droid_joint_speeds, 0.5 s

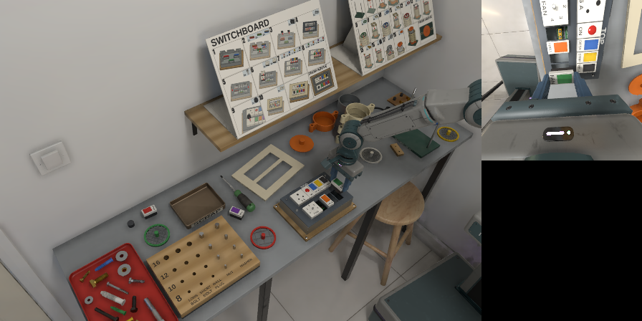R joints 47 46 -5 88 4 46 -62, 425 -445 123, 0 0 -100, 13 -99 0, 46. Torso joints 551. Base. Camera 1140 153 1182, -33 -59 -74, -87 49 0

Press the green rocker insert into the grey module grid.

[-0.18, 0.19, 0.01, -0.31, 0.00, 0.12, 0.20, 0.67, 0.000, 0.000, 0.000, 0.000]
